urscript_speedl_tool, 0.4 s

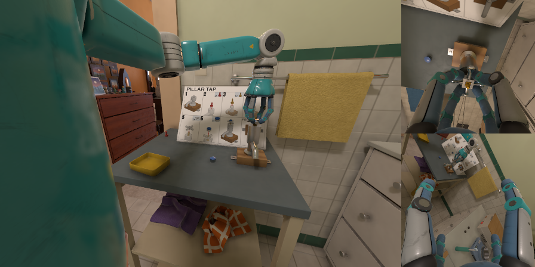R 452 -207 -201, -13 40 90, 97 -11 19, 126, tips 0 -73 123, 72 0 123, 0 72 123, -72 0 123. L 188 106 447, -1 100 0, 74 1 68, 22, tips 0 18 124, 18 0 124, 0 -18 124, -18 0 124. Head 55 19. Camera 266, 0 33 94, 100 0 0

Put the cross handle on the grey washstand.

speedl(in_tool([0.000, 0.000, 0.000, 0.00, 0.00, 0.00]), a=5) # right
rq_move(0) # right
set_thumb([0.000, 0.000, 0.000]) # right
set_index([0.000, 0.000, 0.000]) # right
set_middle([0.000, 0.000, 0.000]) # right
set_ring([0.000, 0.000, 0.000]) # right
speedl(in_tool([0.002, -0.001, -0.038, 0.00, 0.00, 0.02]), a=5) # left
rq_move(247) # left
set_thumb([0.000, -0.019, -0.012]) # left
set_index([-0.031, 0.000, -0.018]) # left
set_middle([0.000, 0.030, -0.018]) # left
set_ring([0.030, 0.000, -0.018]) # left
set_head([0.00, 0.00])
